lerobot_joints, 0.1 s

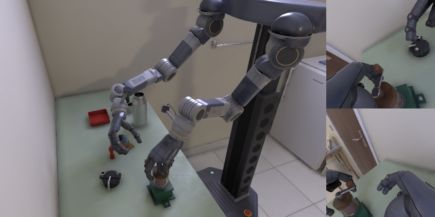R joints 4 49 -38 41 89 -55 -10, 602 81 995, -36 74 -57, 90 44 0, 56, tips 15 11 124, 24 82 125, 6 82 125, -10 40 66, -22 39 60. L joints -40 30 53 94 -20 -75 -8, 548 212 971, -1 0 -100, -98 -19 1, 67, tips 15 -6 124, 24 -88 125, 6 -88 125, -10 -40 65, -21 -39 59. Torso joints 700. Base. Camera 796 709 1575, -38 -75 -54, -89 45 1
{"right_j1.pos": 4.5, "right_j2.pos": 49.4, "right_j3.pos": -38.1, "right_j4.pos": 41.4, "right_j5.pos": 88.6, "right_j6.pos": -55.5, "right_j7.pos": -9.8, "right_grip.pos": 59, "right_thumb_x.pos": 15.3, "right_thumb_y.pos": 11.1, "right_thumb_z.pos": 124.3, "right_index_x.pos": 23.6, "right_index_y.pos": 82.3, "right_index_z.pos": 125.4, "right_middle_x.pos": 6.5, "right_middle_y.pos": 82.5, "right_middle_z.pos": 124.9, "right_ring_x.pos": -9.7, "right_ring_y.pos": 40.2, "right_ring_z.pos": 66.1, "right_little_x.pos": -21.5, "right_little_y.pos": 39.0, "right_little_z.pos": 59.6, "left_j1.pos": -39.7, "left_j2.pos": 30.0, "left_j3.pos": 53.0, "left_j4.pos": 94.1, "left_j5.pos": -20.5, "left_j6.pos": -74.8, "left_j7.pos": -7.9, "left_grip.pos": 70, "left_thumb_x.pos": 15.3, "left_thumb_y.pos": -5.8, "left_thumb_z.pos": 124.2, "left_index_x.pos": 23.8, "left_index_y.pos": -87.9, "left_index_z.pos": 125.2, "left_middle_x.pos": 6.1, "left_middle_y.pos": -88.0, "left_middle_z.pos": 125.4, "left_ring_x.pos": -10.1, "left_ring_y.pos": -40.3, "left_ring_z.pos": 65.3, "left_little_x.pos": -21.3, "left_little_y.pos": -38.9, "left_little_z.pos": 59.2, "t1.pos": 700.1, "forward.pos": 0.0, "left.pos": 0.0, "turn_left.pos": 0.0}

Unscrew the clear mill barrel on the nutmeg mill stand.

{"right_j1.pos": 4.4, "right_j2.pos": 49.4, "right_j3.pos": -38.0, "right_j4.pos": 41.2, "right_j5.pos": 88.7, "right_j6.pos": -55.5, "right_j7.pos": -10.0, "right_grip.pos": 59, "right_thumb_x.pos": 15.4, "right_thumb_y.pos": 11.0, "right_thumb_z.pos": 124.3, "right_index_x.pos": 23.6, "right_index_y.pos": 82.5, "right_index_z.pos": 125.4, "right_middle_x.pos": 6.4, "right_middle_y.pos": 83.1, "right_middle_z.pos": 125.1, "right_ring_x.pos": -9.7, "right_ring_y.pos": 39.8, "right_ring_z.pos": 65.4, "right_little_x.pos": -20.5, "right_little_y.pos": 38.7, "right_little_z.pos": 59.3, "left_j1.pos": -28.6, "left_j2.pos": 31.7, "left_j3.pos": 50.9, "left_j4.pos": 90.9, "left_j5.pos": -0.9, "left_j6.pos": -82.7, "left_j7.pos": -40.7, "left_grip.pos": 70, "left_thumb_x.pos": 15.4, "left_thumb_y.pos": -6.2, "left_thumb_z.pos": 124.3, "left_index_x.pos": 23.3, "left_index_y.pos": -87.8, "left_index_z.pos": 125.3, "left_middle_x.pos": 6.1, "left_middle_y.pos": -87.8, "left_middle_z.pos": 125.4, "left_ring_x.pos": -10.2, "left_ring_y.pos": -40.4, "left_ring_z.pos": 65.5, "left_little_x.pos": -20.7, "left_little_y.pos": -39.1, "left_little_z.pos": 58.9, "t1.pos": 700.8, "forward.pos": -0.1, "left.pos": -0.2, "turn_left.pos": 0.0}
